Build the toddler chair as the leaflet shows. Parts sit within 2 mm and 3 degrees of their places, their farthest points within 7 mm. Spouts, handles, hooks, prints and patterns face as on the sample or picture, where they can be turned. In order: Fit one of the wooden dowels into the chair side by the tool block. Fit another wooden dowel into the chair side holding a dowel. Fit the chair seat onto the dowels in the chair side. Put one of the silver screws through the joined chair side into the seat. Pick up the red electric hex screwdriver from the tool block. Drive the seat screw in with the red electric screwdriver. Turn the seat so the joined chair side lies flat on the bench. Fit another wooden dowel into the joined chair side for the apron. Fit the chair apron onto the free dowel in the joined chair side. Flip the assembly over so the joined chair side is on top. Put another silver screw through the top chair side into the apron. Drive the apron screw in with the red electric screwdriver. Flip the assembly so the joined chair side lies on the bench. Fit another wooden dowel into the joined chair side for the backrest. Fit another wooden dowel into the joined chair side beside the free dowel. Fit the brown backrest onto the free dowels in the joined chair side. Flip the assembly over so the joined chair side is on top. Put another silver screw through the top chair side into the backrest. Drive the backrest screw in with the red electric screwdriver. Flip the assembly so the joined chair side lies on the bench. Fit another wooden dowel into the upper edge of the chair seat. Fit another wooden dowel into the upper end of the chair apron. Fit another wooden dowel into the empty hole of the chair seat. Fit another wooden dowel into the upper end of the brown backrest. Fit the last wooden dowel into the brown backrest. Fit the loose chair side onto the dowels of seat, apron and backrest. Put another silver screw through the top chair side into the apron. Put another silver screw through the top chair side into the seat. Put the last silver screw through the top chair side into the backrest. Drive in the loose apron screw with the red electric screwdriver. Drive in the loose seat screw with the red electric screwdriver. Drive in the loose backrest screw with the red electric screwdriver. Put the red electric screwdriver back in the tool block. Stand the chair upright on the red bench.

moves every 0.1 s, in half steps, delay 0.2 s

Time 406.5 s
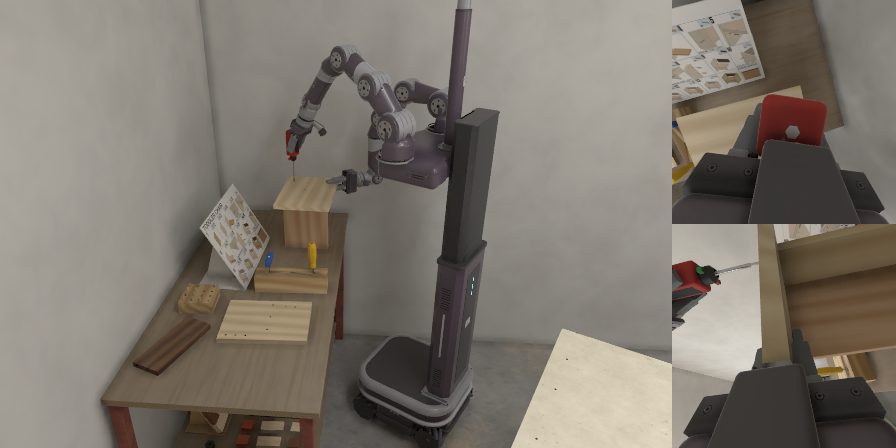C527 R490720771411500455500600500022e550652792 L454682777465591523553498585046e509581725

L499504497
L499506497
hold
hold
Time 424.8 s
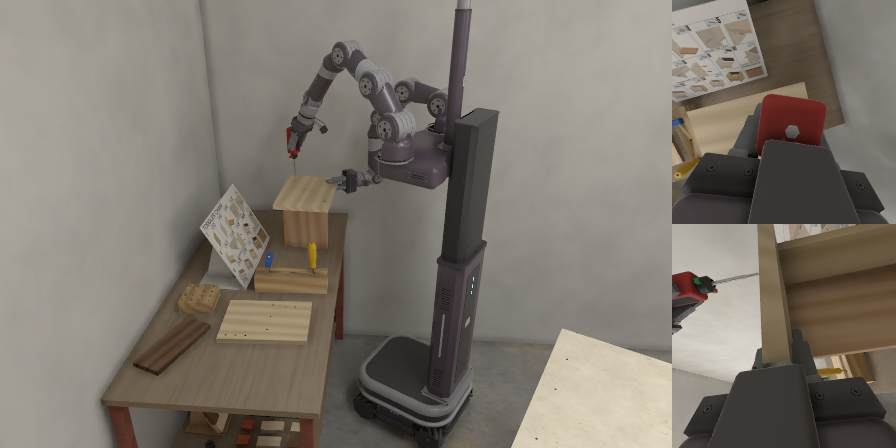C527 R490720771411501455500600501022e550652792 L456679773465591523553499585046e511577722

hold
hold
L503498499
L503498502
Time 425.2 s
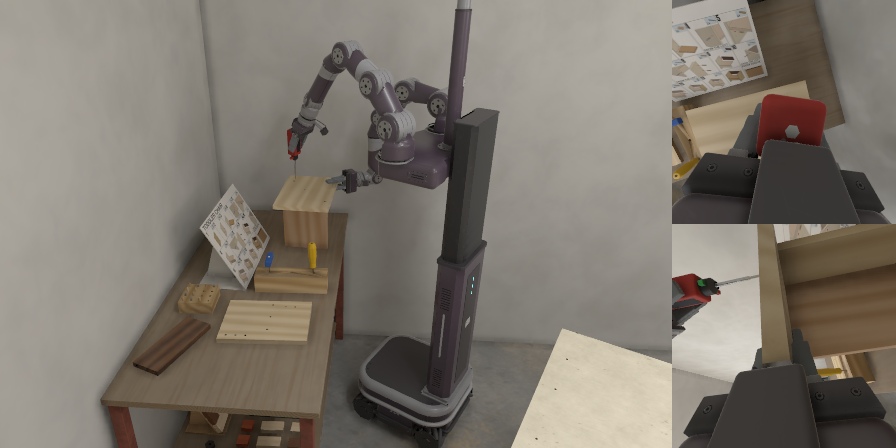C527 R490720771411501455500600501022e550652792 L456680773464590524553499585046e511577722

L501500506
L501500510
L501502510
L502502508
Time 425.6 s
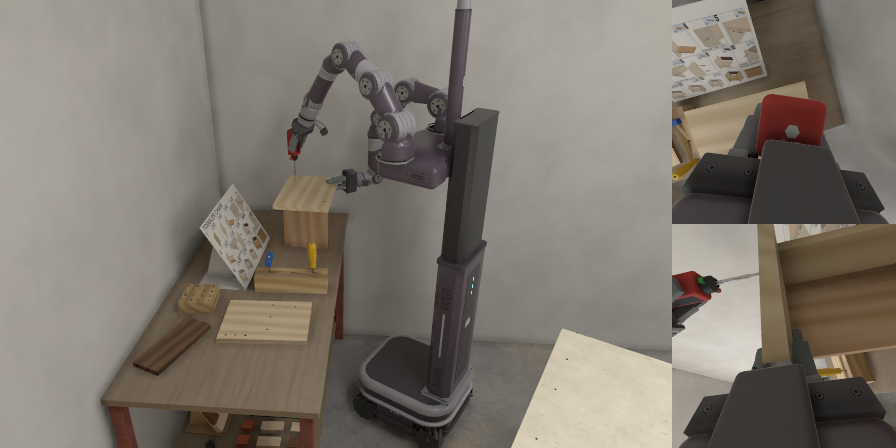C527 R490720771411501455500600501022e550652792 L456681774464590523553499585046e510578723

L502500508
hold
L503498499
hold
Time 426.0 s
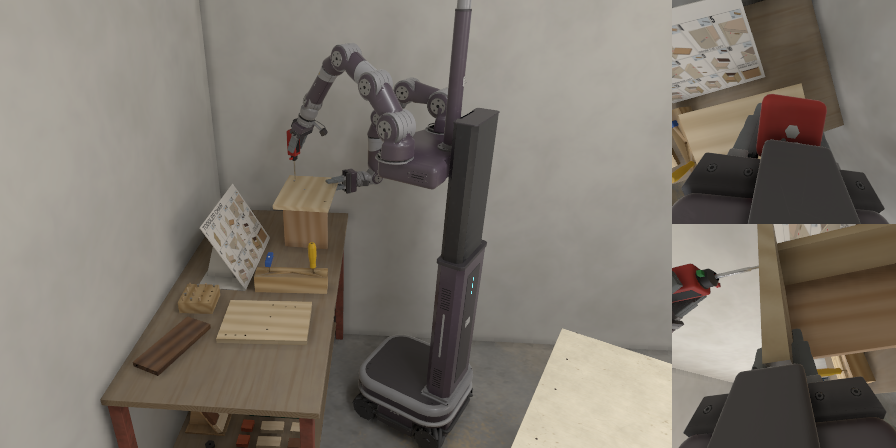C527 R490720771411501455500600501022e550652792 L455682776464590523553499585046e510580725

L504496498
hold
hold
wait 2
L501498498
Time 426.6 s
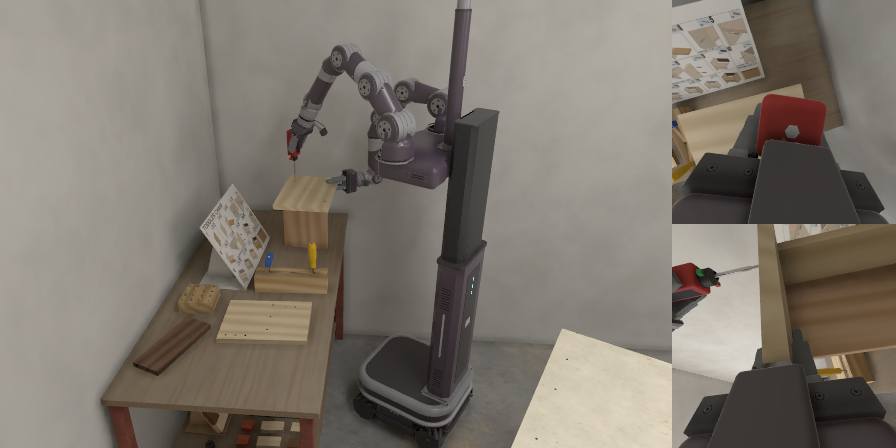C527 R490720771411501455500600501022e550652792 L455682776464590524553499585046e510580725

L501500498
L501500498
L500500500
L499502502
L499502502
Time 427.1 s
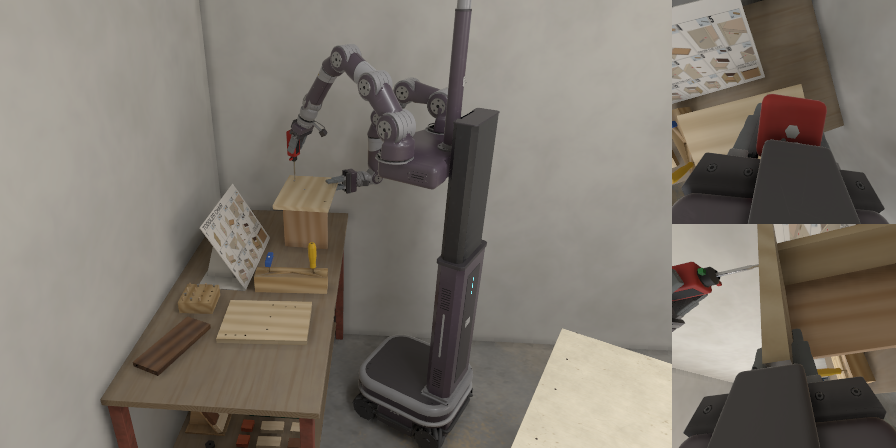C527 R490720771411501455500600501022e550652792 L455683776464590524553499585046e509581725

L500502500
L501502498
L502502497
L502504497
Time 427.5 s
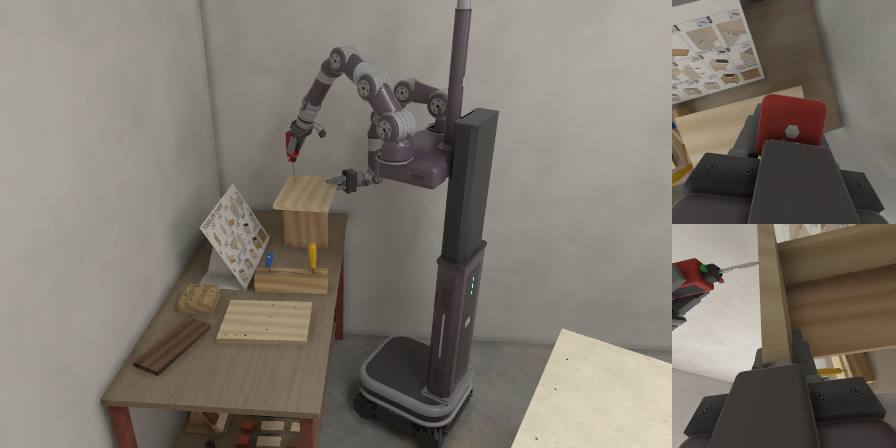C527 R490720771411501455500600501022e550652792 L454684777465590524553499585046e509582726

L502506497
L501508498
hold
L502504497
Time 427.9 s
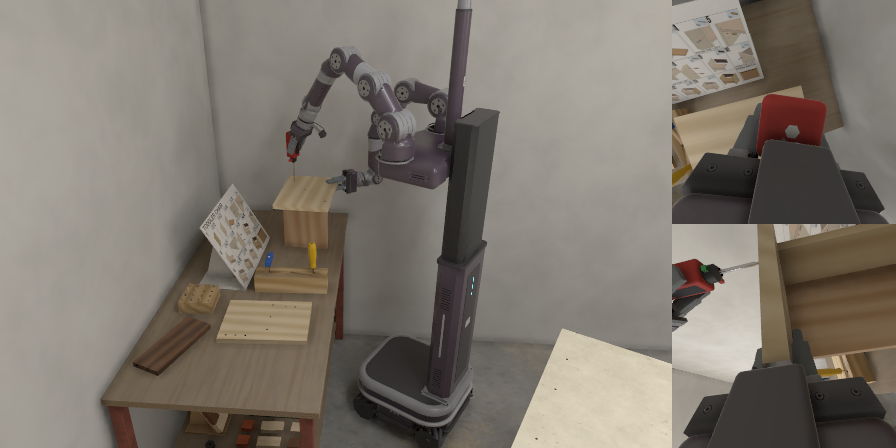C527 R490720771410500456500600501022e550652792 L454684777464590524553498585046e508583726

hold
hold
hold
hold
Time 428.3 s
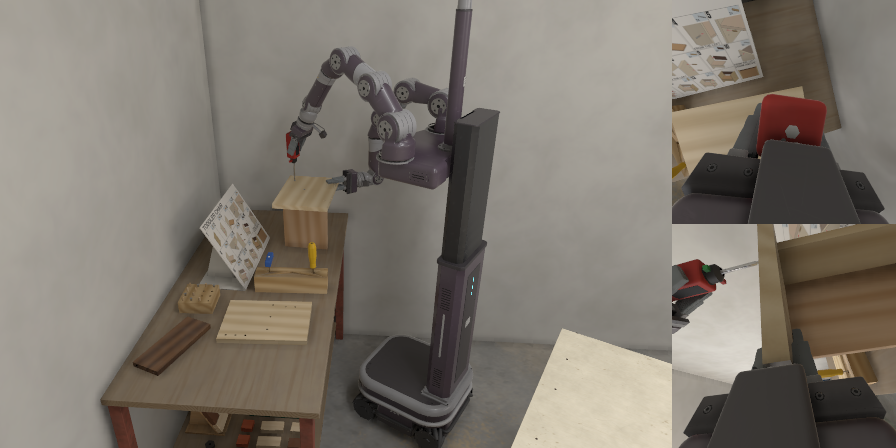C527 R490720771410500457500600500022e550652792 L454685777464590524551497586046e508583726

L501504496
hold
hold
hold
